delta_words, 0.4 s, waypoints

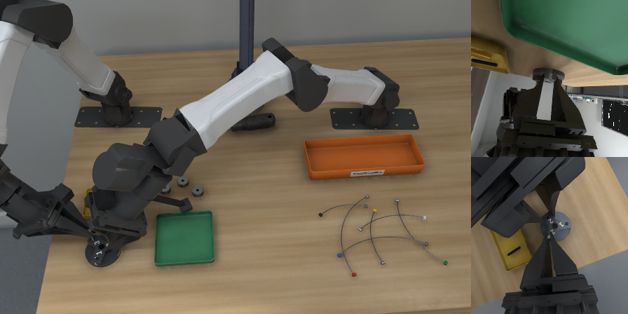R -272 731 455, 58 81 -9, -18 2 -98, 5. L -227 756 449, -66 71 -24, 34 0 -94, 20. Camera 777, -1 76 65, 100 1 0

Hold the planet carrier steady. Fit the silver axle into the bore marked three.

R down 3 tipaway 0 close 1 L right 0 close 10
